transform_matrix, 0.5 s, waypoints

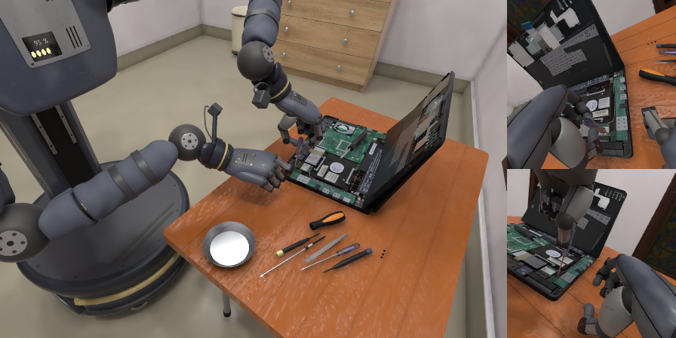R 519 150 544, 29 44 -85, 91 14 38, 17, tips 17 25 106, 17 69 107, 6 44 74, -10 40 66, -21 40 59. L 544 229 599, 4 4 -100, -92 -40 -6, 1, tips 18 -34 107, 19 -55 108, 7 -45 63, -10 -44 56, -22 -42 51. Camera 690 -290 1003, -34 65 -68, 87 49 3
right matrix: -0.289 0.913 0.287 0.519 0.887 0.143 0.439 0.150 0.359 0.382 -0.852 0.544; gripper: 0.017; thumb: 0.017 0.025 0.106; index: 0.017 0.069 0.107; middle: 0.006 0.044 0.074; ring: -0.010 0.040 0.066; little: -0.021 0.040 0.059
left matrix: 0.401 -0.915 0.042 0.544 -0.916 -0.399 0.042 0.229 -0.022 -0.056 -0.998 0.599; gripper: 0.001; thumb: 0.018 -0.034 0.107; index: 0.019 -0.055 0.108; middle: 0.007 -0.045 0.063; ring: -0.010 -0.044 0.056; little: -0.022 -0.042 0.051

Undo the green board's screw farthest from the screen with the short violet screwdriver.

right matrix: -0.287 0.916 0.279 0.519 0.886 0.142 0.442 0.149 0.366 0.374 -0.852 0.544; thumb: 0.017 0.024 0.107; ring: -0.010 0.040 0.065; little: -0.022 0.040 0.058
left matrix: -0.441 -0.896 0.061 0.547 -0.898 0.441 -0.010 0.226 -0.017 -0.059 -0.998 0.599; gripper: 0.000; thumb: 0.020 -0.057 0.092; index: 0.024 -0.034 0.092; ring: -0.010 -0.042 0.056
